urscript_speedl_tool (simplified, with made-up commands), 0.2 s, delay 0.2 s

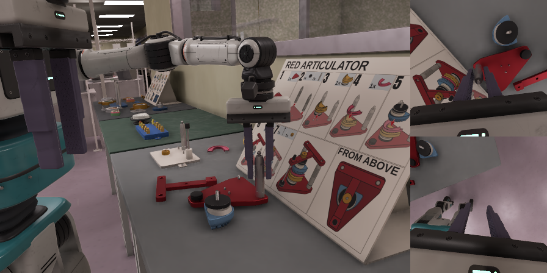R -177 99 355, 0 100 0, -13 0 -99, 43. L 105 260 645, 0 100 0, -98 0 20, 28. Base. Camera 1238, -2 25 97, 100 7 0

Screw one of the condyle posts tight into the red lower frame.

right: speedl(in_tool([0.000, 0.000, 0.000, 0.00, 0.00, 0.00]), a=5)
right: rq_move(170)
left: speedl(in_tool([0.002, 0.001, 0.000, 0.00, 0.00, -2.24]), a=5)
left: rq_move(200)
set_base([0.000, 0.000, 0.00])
